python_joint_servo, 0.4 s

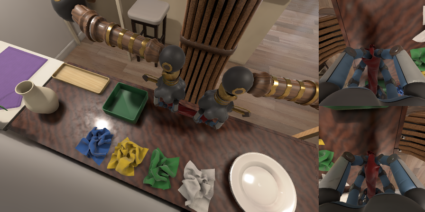R joints 43 67 -110 124 60 -85 -48, 479 -70 120, 1 5 -100, -68 73 3, 16, tips 0 -17 175, 13 1 174, 2 18 176, -18 0 176. L joints 52 57 -106 124 55 -94 -62, 483 107 119, -1 -4 -100, 74 68 -3, 26, tips 0 20 176, 14 0 173, 4 -26 179, -26 4 179. Torso joints 453. Base. Camera 817 0 745, -44 -15 -88, -36 93 2
right.servo_j([0.754, 1.172, -1.920, 2.160, 1.043, -1.476, -0.832])
right.gripper.move(0.016)
right.move_thumb(0.000, -0.017, 0.175)
right.move_index(0.013, 0.001, 0.174)
right.move_middle(0.002, 0.018, 0.176)
right.move_ring(-0.018, 0.000, 0.176)
left.servo_j([0.904, 1.001, -1.845, 2.169, 0.967, -1.649, -1.089])
left.gripper.move(0.026)
left.move_thumb(0.000, 0.020, 0.176)
left.move_index(0.014, 0.000, 0.173)
left.move_middle(0.004, -0.026, 0.179)
left.move_ring(-0.026, 0.004, 0.179)
torso.move(0.453)
base.move(0.000, 0.000, 0.000)

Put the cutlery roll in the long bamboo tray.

right.servo_j([0.862, 1.219, -1.953, 2.213, 1.062, -1.454, -0.882])
right.gripper.move(0.001)
right.move_thumb(0.000, -0.014, 0.174)
right.move_index(0.008, 0.000, 0.171)
right.move_middle(0.000, 0.008, 0.171)
right.move_ring(-0.009, 0.000, 0.171)
left.servo_j([0.792, 0.975, -1.798, 2.153, 0.964, -1.684, -1.016])
left.gripper.move(0.011)
left.move_thumb(0.000, 0.017, 0.174)
left.move_index(0.010, 0.000, 0.171)
left.move_middle(0.000, -0.010, 0.172)
left.move_ring(-0.010, 0.000, 0.171)
